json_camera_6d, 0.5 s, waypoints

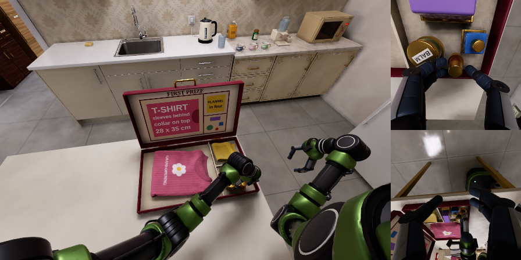R 479 160 739, -25 67 70, 17 74 -65, 50, tips 0 -34 146, 12 33 147, -12 34 147. L 244 272 770, 0 66 75, 99 -9 7, 35, tips 0 27 145, 12 -25 147, -12 -26 147. Base. Head -6 49. Camera 819, 0 -66 -75
{"right": {"position": [0.479, 0.160, 0.739], "rotation": [0.952, 0.046, 0.302, 0.170, 0.742, -0.649], "gripper": 0.050, "thumb": [0.000, -0.034, 0.146], "index": [0.012, 0.033, 0.147], "middle": [-0.012, 0.034, 0.147]}, "left": {"position": [0.244, 0.272, 0.770], "rotation": [-0.112, -0.747, 0.655, 0.994, -0.087, 0.071], "gripper": 0.035, "thumb": [0.000, 0.027, 0.145], "index": [0.012, -0.025, 0.147], "middle": [-0.012, -0.026, 0.147]}, "base": [0.000, 0.000, 0.000], "head": [-0.099, 0.851]}

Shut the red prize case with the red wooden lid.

{"right": {"position": [0.479, 0.160, 0.739], "rotation": [0.952, 0.046, 0.302, 0.170, 0.742, -0.649], "gripper": 0.050, "thumb": [0.000, -0.034, 0.146], "index": [0.012, 0.033, 0.147], "middle": [-0.012, 0.034, 0.147]}, "left": {"position": [0.243, 0.253, 0.748], "rotation": [-0.112, -0.747, 0.655, 0.994, -0.087, 0.071], "gripper": 0.036, "thumb": [0.000, 0.027, 0.145], "index": [0.012, -0.026, 0.147], "middle": [-0.012, -0.027, 0.147]}, "base": [0.000, 0.000, 0.000], "head": [-0.098, 0.851]}
